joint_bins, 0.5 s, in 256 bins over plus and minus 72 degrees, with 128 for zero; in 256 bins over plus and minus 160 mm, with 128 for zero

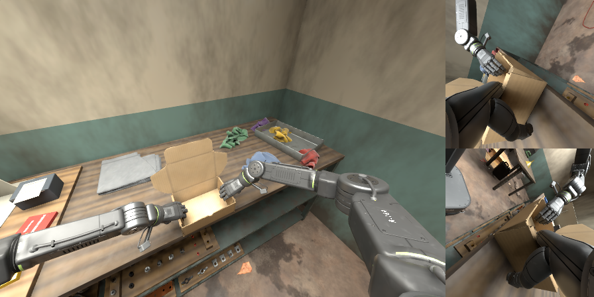R joints 67 46 -89 84 113 -44 -95, 543 -144 835, 37 11 -92, -29 96 0, 35, tips 12 15 105, 18 63 105, 3 62 105, -10 62 101, -23 65 91. L joints 71 48 -101 111 48 -32 -6, 486 92 839, 38 8 -92, -18 98 1, 35, tips 13 -16 104, 18 -64 105, 4 -63 105, -10 -62 102, -23 -65 92. Torso joints 727. Base. Head -13 36. Camera 138 -20 1413, 79 -18 -59, -22 -97 0

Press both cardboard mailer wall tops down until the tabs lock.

128 119 131 113 131 123 122 62 128 128 128 128 127 128 128 128 128 127 128 129 128 129 128 132 125 124 117 141 135 116 62 128 128 128 128 129 128 128 128 128 128 126 128 128 128 128 128 128 128 128 128 128
